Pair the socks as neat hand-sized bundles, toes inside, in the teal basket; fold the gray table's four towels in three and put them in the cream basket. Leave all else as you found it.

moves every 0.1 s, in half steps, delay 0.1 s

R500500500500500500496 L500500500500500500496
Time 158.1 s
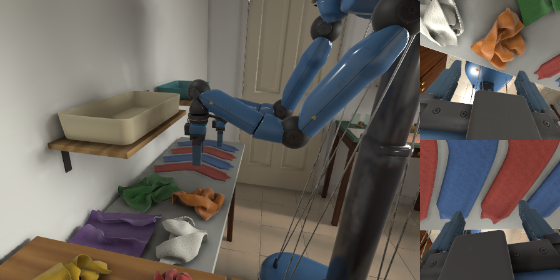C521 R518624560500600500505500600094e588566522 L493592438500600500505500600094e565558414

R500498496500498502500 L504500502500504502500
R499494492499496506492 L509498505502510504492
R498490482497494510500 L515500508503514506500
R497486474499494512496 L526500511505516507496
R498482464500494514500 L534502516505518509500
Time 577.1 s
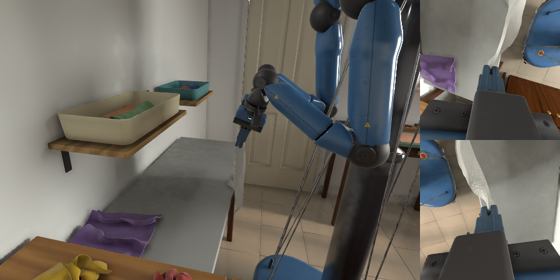C521 R535578492465593494408467521004e627559504 L523578439471593521592534479002e601559388

R451498512502500514500 L451498510501498512500
R453500512504500514500 L453500510503500512500
R453504512504500514500 L453504510504500514500
R453508512504500514500 L451508512504500514500
R453510512503502512500 L453510512503500512500
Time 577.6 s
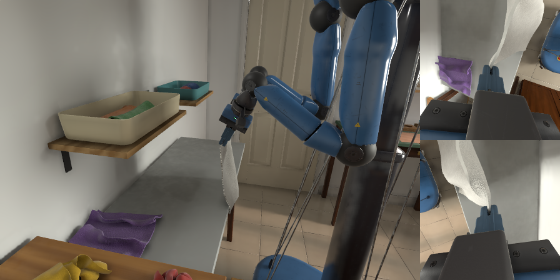C521 R522579495454589496413456520004e621560503 L510579442460589523587544480002e596560392

R455512510501502510500 L455514510503498510500
R459516509501500510500 L459516509501498508500
R463522509 L463520509501500506500
R465526508501500506500 L465526508501500506500
R465528508501500506500 L467530508501500506500
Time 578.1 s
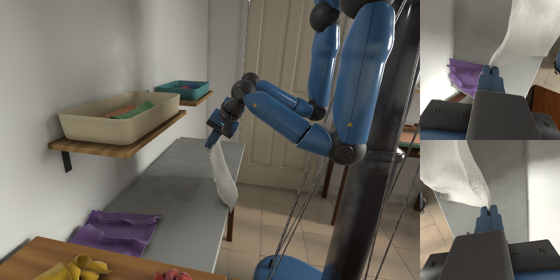C521 R511584498449586497415450520004e616561502 L499584444455586524585550481002e591561394

R469532508 L468532506
R468534506500500504500 L468534506502500504500
R468536506 L467536508
R469536508502500504500 L469536508500500504500
R467534508 L469534508
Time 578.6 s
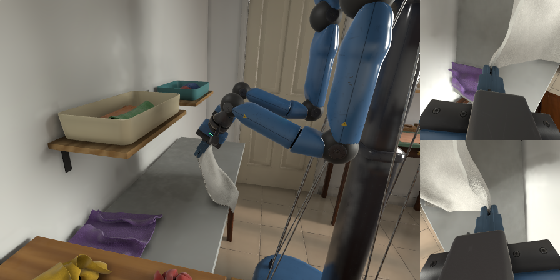C521 R502594500447584498417448519004e611561502 L490594447452584525583552482002e587561397

R467532508 L468532506
R469532508 L468532506
R467532508 L467532508
R467534508 L467534508
R467532508 L466532506
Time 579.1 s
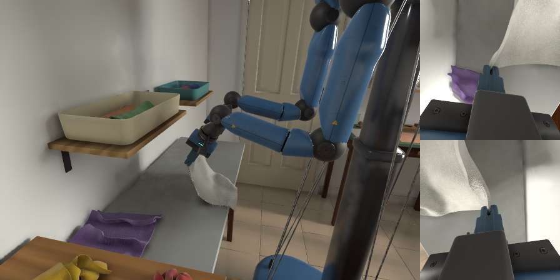C521 R492604502446584498417447519004e603561502 L480604449452584525583553481002e580561400

R469532508 L468532506
R470532506 L469530508
R470530506 L471530508
R471530508 L472530505
R471530508 L470532506
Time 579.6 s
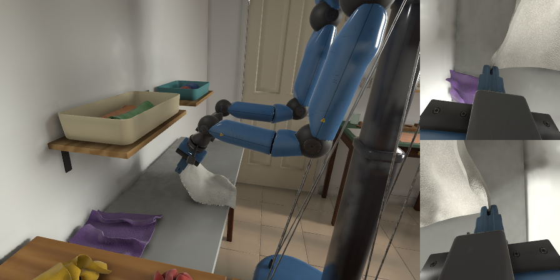C521 R484613504446584498417447519004e595559502 L472613451452584525583553481002e572559403

R471534508 L469534508
R469534508 L469534508
R468532506 L470532506
R472530505 L472530505
R478526505 L478526505
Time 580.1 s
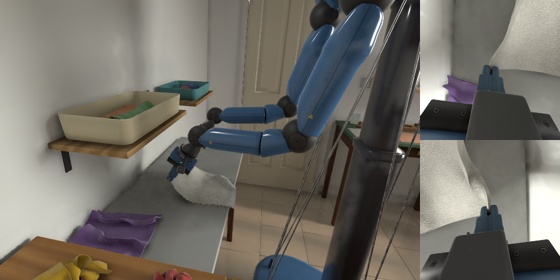C521 R475622506446584498417447519004e585557503 L463622452452584525583553481002e563557407

R484516504 L484518504
R490508503 L490510503
R498504502 L496504500
R500500500
hold
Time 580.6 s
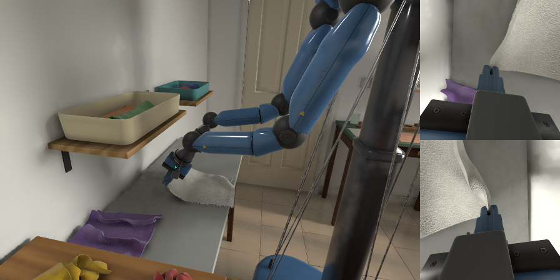C521 R472626507446584498417447519004e581556503 L460626453452584525583553481002e559556408

hold
R496504502500500502500 L493504505500500502500
R493510505500500504500 L483508508500500504500
R487514510501500506500 L473514513503500506500
R485516512501500508500 L468518516503500508500
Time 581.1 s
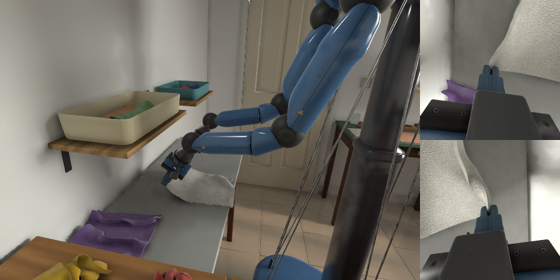C521 R471628508444583499419445519004e580555504 L457628455450582526581555482002e556554410

R489516509501500508500 L471514514501500508500
R495508505503500508500 L483506508501500508500
R506494499503500508500 L502494502503500508500
R522482495501500508500 L520482496503500508500
R531476492501500510500 L533476492501500508500
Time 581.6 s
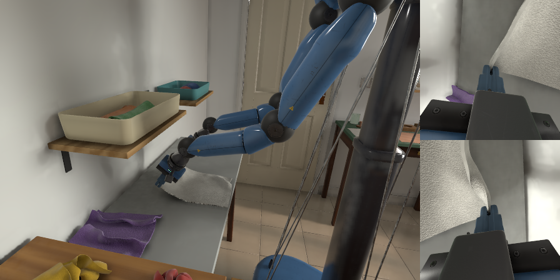C521 R471629509439579500422440518004e583556504 L454629457444579527577561483002e556554411

R533476492501500510500 L537476491501500508500
R530482494501500508500 L537482491503500508500
R524488495503500508500 L535488492503500508500
R522492495503500508500 L534492494501500508500
R522492495501500508500 L534494494501500508500
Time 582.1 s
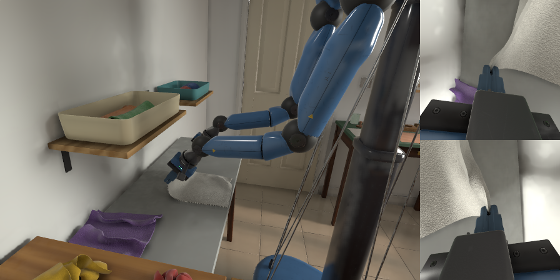C521 R479624507433574501427434517004e595559503 L464624454439574528573566484002e570559405

R521496493501500508500 L535498492503500508500
R525502493501500508500 L537502491503500506500
R526508495501500506500 L537508491501500506500
R526514495503500506500 L535512492501500506500
R524518495503500506500 L533516492501500506500
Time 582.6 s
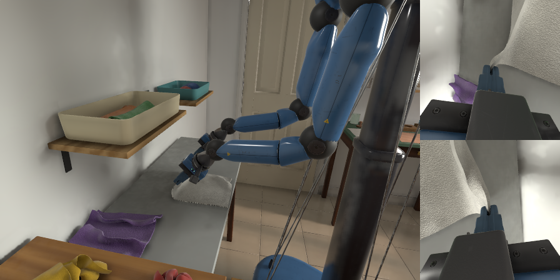C521 R485625506429571502431430516004e603561502 L473625452435570529569570484002e580561400

R522520495501500506500 L531520492501500506500
R522520495501500506500 L530522494503500506500
R522520495501500506500 L530520494
R521520493 L529522492500500504500
R523524493500500504500 L527524493501500506500
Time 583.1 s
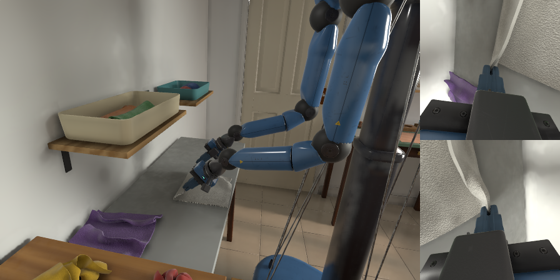C521 R491631504426567502434426515004e609561502 L482631450432567530566574485002e587561397

R524526495501500506500 L528526495
R522526495 L526526495500500504500
R520524496502500504500 L524524495500500504500
R516520496502500504500 L520522496500500504500
R512516499 L514516496
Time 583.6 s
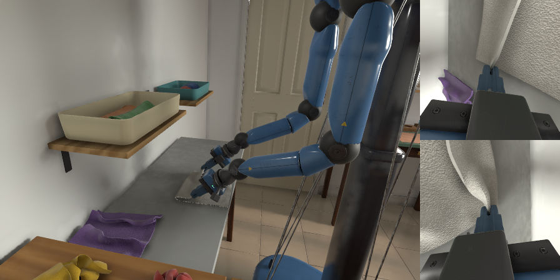C521 R497638503424564503437424515004e612561502 L489637449429564530563576486002e590561395

R508510499500500502500 L510510497
L504504500
hold
R500500500
hold
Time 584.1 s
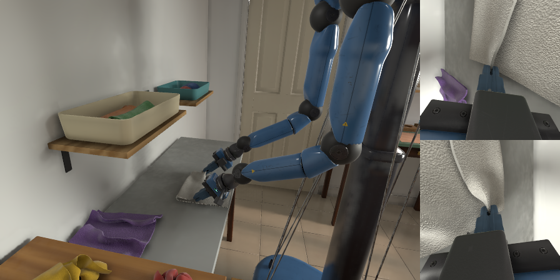C521 R498640503423564503437424514004e612561502 L490640449429564530563577486002e590561395

hold
hold
R500498496 L501500494
R501498494 L501500490
L501500492
hold
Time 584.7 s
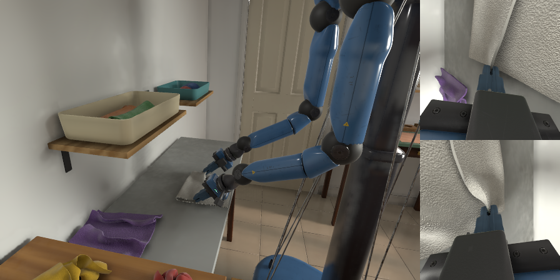C521 R498639502423564503437424514004e612561502 L490640447429564530563577486002e591561395

hold
hold
R500500500500500500510 L500500500500500500510
R502500500500500500505 L500500500500500500506
hold
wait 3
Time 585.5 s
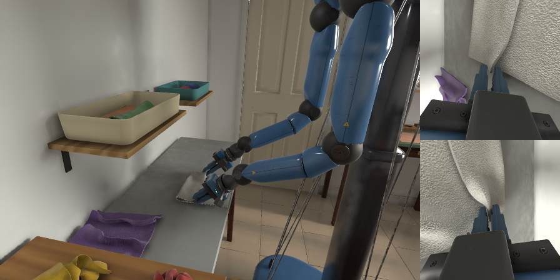C521 R498639502423564503437424514008e612561502 L490640447429564530563576486006e591561395

R500500500500500502497
hold
R502498500500500500509 L502498500500500500507
L504498500
R504498500500500500516 L504498500500500500514
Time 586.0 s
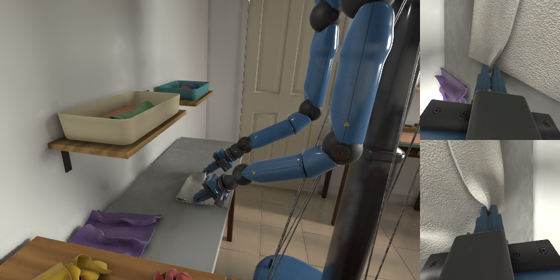C521 R499639502423563503438423514004e613561502 L491640447429564530563576486006e591561394

R506498499 L504498498
R510494499500500498505 L506494497500500500517
R514488496500500496500 L512488499500500498500
R517482494498500496504 L518482498500500496504
R524476495497500492500 L522478495499500492500
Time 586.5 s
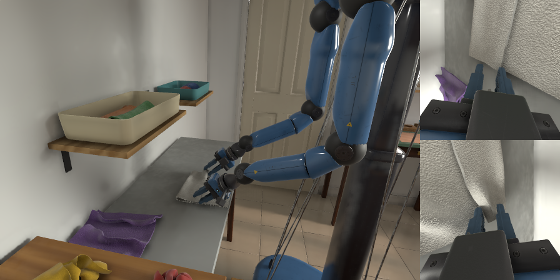C521 R501637501424565503436424515028e617561502 L493638447430565530564576486028e594560392

R528478495499500490504 L526480495499500490504
R525482493499500488500 L526482497497500488500
R525490493496500486500 L526490497496500486500
R524496495496502486500 L522498499496500486500
R524500495498506482500 L524504499494498483504
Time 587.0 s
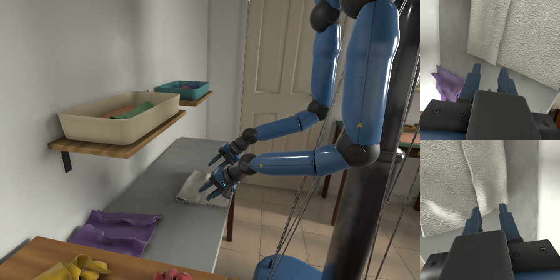C521 R509633499432574502428433517032e623560503 L500634446438573528572567484032e599560389

R521500493498506480500 L524504501494498481500
R521502493495506478504 L524504501493500477503
R523502493495508474500 L525502503491500475500
R525502493495508472505 L527504503491498475500
R523502493495508472500 L527504503493498475500
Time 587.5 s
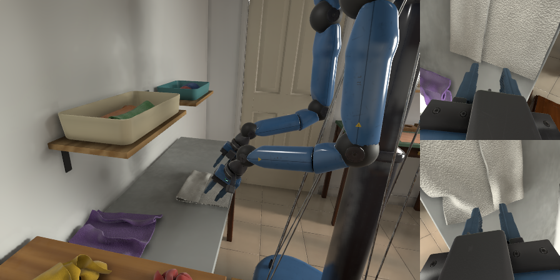C521 R515633498448585503417449524036e621560503 L507634446453586522584551481039e597560390

R523504493495508474500 L525504503493498475505
R523502493495506474500 L524504501491498475500
R525506493495508474500 L526506501491500475500
R525512493495512474500 L526510501491500475500
R525518493495514474500 L528518501491498475500
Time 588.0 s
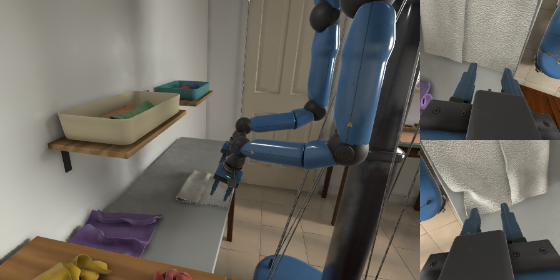C521 R522635496471596501410472533037e616561502 L514636446475596514594528479044e592561394

R525526493493514475500 L529522503491498477500
R521526493493510479500 L524524501491500479500
R518520496496508482500 L518518500494500485500
R510510497499506490500 L512510501497500490500
R506504499500502496500
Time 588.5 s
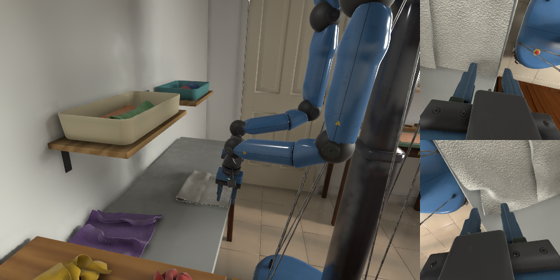C521 R527641494491600499410492544037e610561502 L520642447493600507597508478044e586561397

hold
L500500498
hold
R500506500 L500504500
R500514500500500498500 L500512500498500498500
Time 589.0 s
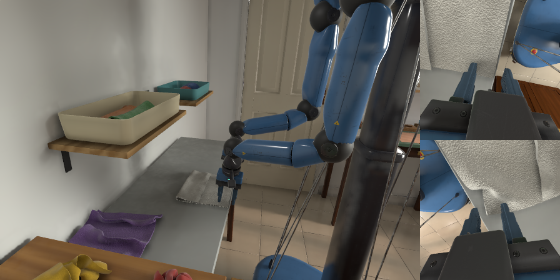C521 R528641494491600499410493544037e610561502 L521642447494600507597508478044e586561397

R500520500502500496500 L498516498
R500522500 L498516498498500498500
R500516498500500498500 L498512498498500498500
hold
R502502500
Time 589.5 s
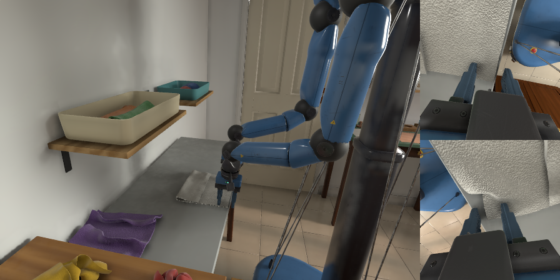C521 R528645494493600499410495544037e607561501 L520645446495600505597506478044e584561399

hold
hold
R500502502500500498490 L498504500500500498489
R498502502500500498481 L494502501500500498478
R494502503 L490502501
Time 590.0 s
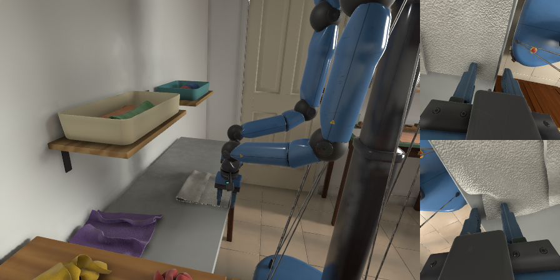C521 R527645494494600499410495544034e606561501 L519645446496600505597505478044e583561399

R491502505500500498473 L486504504500500498467
R489504505 L484502504
R491504505500500498494 L488504501498500498490
R493502505500500498495 L492504501498500498492
L494504501500500498494
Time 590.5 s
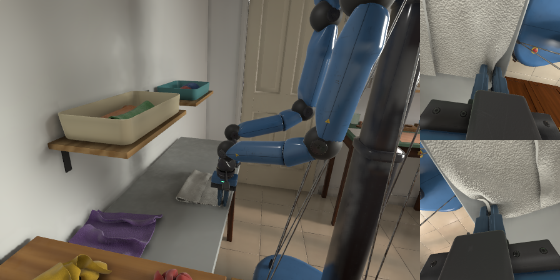C521 R525645495495600499410496544003e603561501 L516645447496600504597504478011e580560402

R496504502 L494504501500500498494
L496504500500500500494
L498504500500500500490
L502504498500500498495
hold
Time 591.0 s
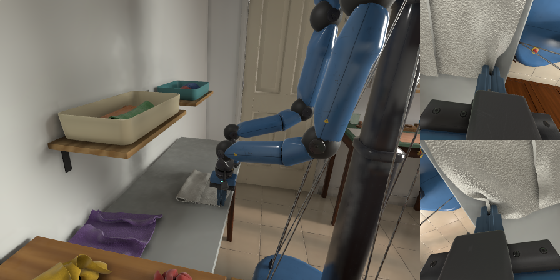C521 R525645495495600499410496544003e603560501 L516645447497600504597504478010e580560402

L500504498500500500495
L500504498500500500495
L500504498500500498495
hold
hold
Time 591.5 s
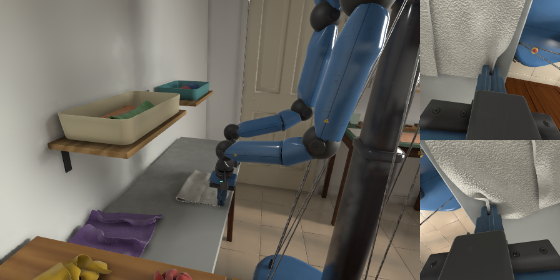C521 R525645495495600499410496544003e603560501 L516645447497600505597504478005e579560402

L502504498498500500500
L502504498498500500490
hold
hold
R505498505498492502500 L500498498502500502500
R507490511498484504500 L498490498502500504500
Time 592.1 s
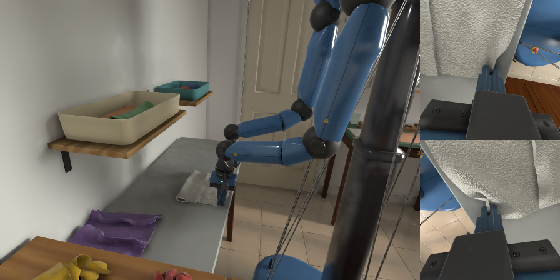C521 R525645496494600498409496541003e604561501 L516645447496600505597505478004e580561401

R512480517501480506500 L496480498503500506500
R514474516501480506500 L496474498503500506500
R508470513501484506500 L494472499502500504500
R499470506500490504500 L490470501
R488468503500494500500 L484470504
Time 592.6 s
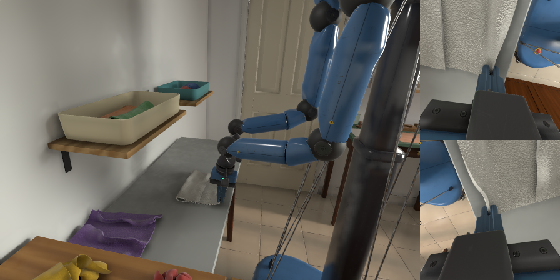C521 R527639499490599497404491527003e611561502 L514639447492599507597509478004e583561400

R480466504500494498500 L478470505
R473466507500496500500 L472470505
R469468508500496500500 L470470506
R469474508 L470476506
R471478508500498498500 L470482506
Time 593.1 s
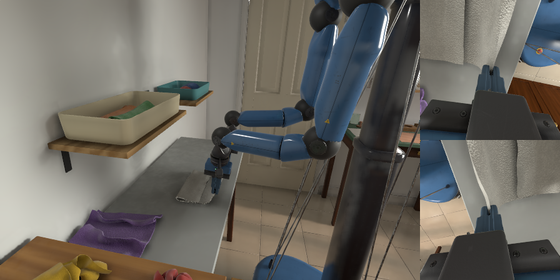C521 R520629501490599497403491523003e605561502 L507630449493599507597509478004e578560402

R469482508 L470484506
R465484508500500498500 L469484508500500498500
R463488509500500496500 L467488508500500496500
R461490509 L467492508498500496500
R461494509500500498500 L467496508
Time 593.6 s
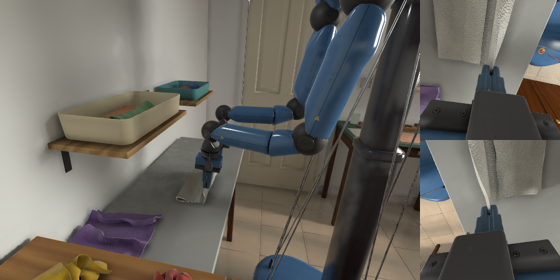C521 R510625503493600496403494523003e594559503 L498627451495600506597506478004e570559407

R465500508500500496500 L467500508500500498500
R465506508 L466506506500500496500
R465512508500500498500 L468510506500500496500
R465518508500500496500 L469514508
R467520508 L471518508500500498500
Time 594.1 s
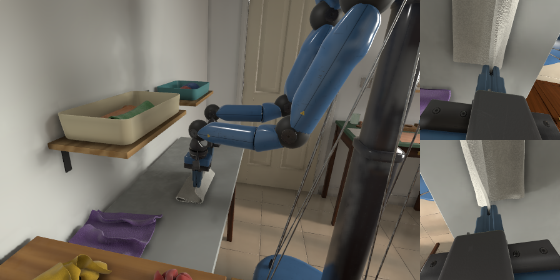C521 R500628505496600495403497523003e581556504 L489629453498600506597503478004e559555412

R469520508 L472520505
R473522507 L474518505500500498500
R476524505 L476520505
R478526505 L478524505500500498500
R478526505 L480524504
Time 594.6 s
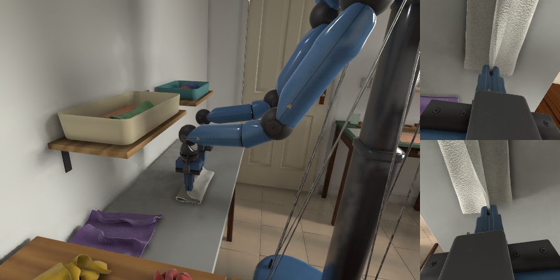C521 R493634507497600495403498523003e570551505 L482635454500600505597502478004e549550416

R480524504 L482522504
R486518504 L486516502
R492512503 L490510501498500498500
R496504500
L500500500500500500500
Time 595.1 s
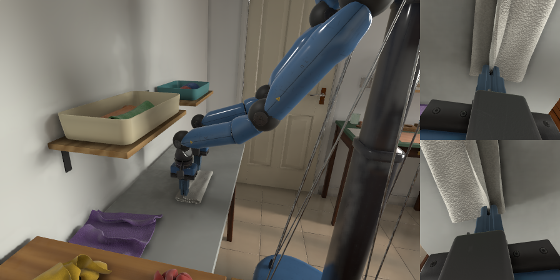C521 R489640508497600495403498523003e563547505 L478640455501600505598500478004e542545420

hold
L502498500
hold
hold
R500500500500500500505 L500500500500500500510
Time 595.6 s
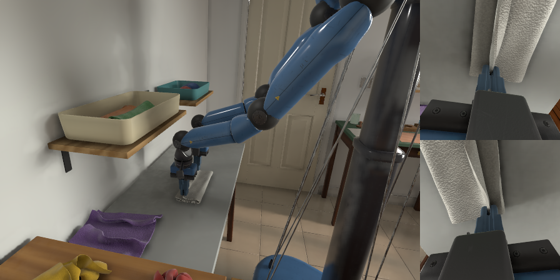C521 R489639508496600495403498523003e563547505 L478639455501600505598501478004e542546420

R500500500500500500509 L498500500500500500507
R498500500 L498500500
R496500502500500502514 L498500498500500502513
L496500498500500504500
R498500500500500502505 L496500500500500504508
R496500500502500504500 L496500502
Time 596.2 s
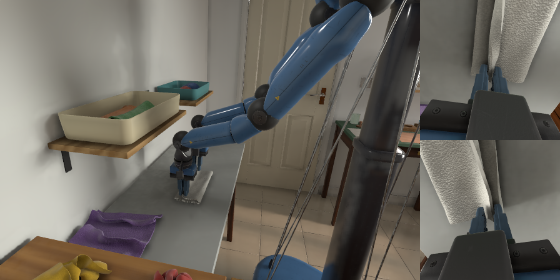C521 R488640508495600495403497523022e563547506 L477640455499600505597502478014e543546419

R496500500502500504500 L494500501500500504503
R492500501500500504500 L490500501
R490500501500500504503 L488500503502500504500
R486500504500500504500 L484500504503500506500
R484500504501500506500 L482500504501500508503
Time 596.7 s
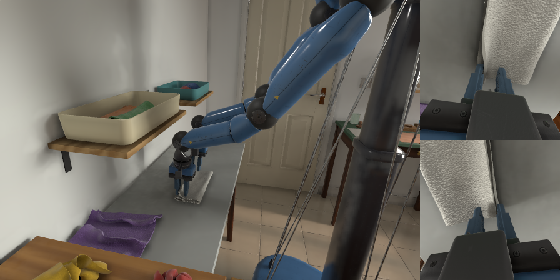C521 R485640509491600497403492523025e562547505 L475640456495600507597507478024e541545420

R486498504501500508500 L482498504501500508500
R490498503503500508504 L486498504503498508500
R494498501501502506500 L492498501503498508500
R496498498499504506500 L496498500503496508504
R498492500499508508500 L498492500505492507500
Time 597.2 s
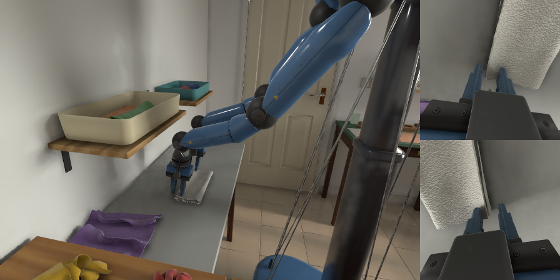C521 R483640509485599497404486524029e564547505 L471640456487599508597514480031e543546419

R502486500499512510504 L502486500507486507500
R506482497497516510500 L506482499507484509500
R506478497495518513500 L506480499507482509504
R506480499495520513500 L506480499509480509500
R506484499495520513504 L506484499509480509500
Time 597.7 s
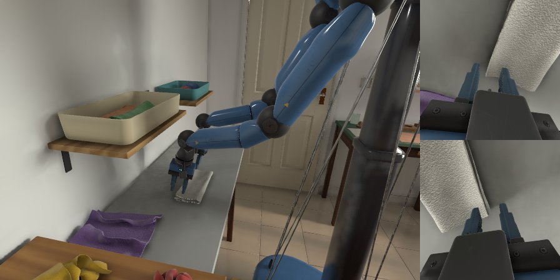C521 R483635509475597498410478537033e575553505 L472635456479597512597522495035e553552414

R504492498495520509500 L506492497509480505500
R504498498495522505500 L504496498508478501504
R506500499492524499500 L504498498508476497500
R508500499492526497504 L508502497505476493500
R508498499492528497500 L510502497507472491500
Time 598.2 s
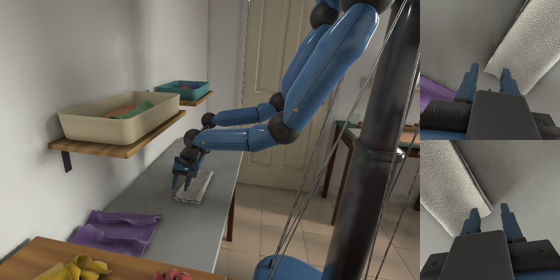C521 R485634509471596498423477559041e579555504 L474634456475596514595522520039e557554412

R510500497489528495500 L510500499507470491503
R512500497487530495500 L510498497507470491500
R512500497489532495503 L510498497507468491500
R512500497489534495500 L510500497509466491500
R510500497487534494500 L510502499509466491504
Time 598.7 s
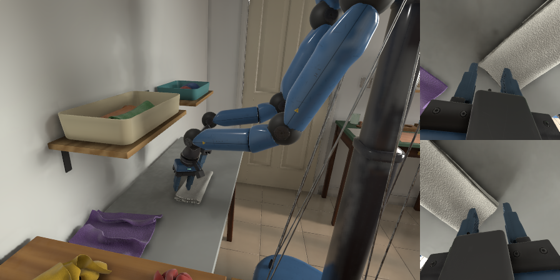C521 R488634508474596497444488582044e580555504 L476634455479597514586512549042e557555412

R510502497487534494500 L510500499509468491500
R510500497489532495503 L510500499509468491500
R512500499489532495500 L510500497509466491500
R510500499487534495500 L510500497507466491503
R510500497487532495500 L510500499507468491500
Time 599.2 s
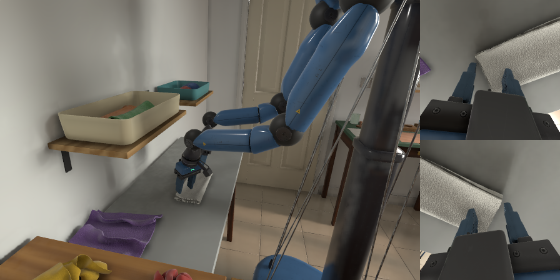C521 R491634507477597493472500596047e581556505 L479634454482597516566500575049e558555411

R510500497489530495504 L510500499509470491500
R508500499491530495500 L510500497507472491500
R508500497491528495500 L508500497507472491503
R508500497490526497500 L506500499507474491500
R508500497492524497503 L506500499505476493500
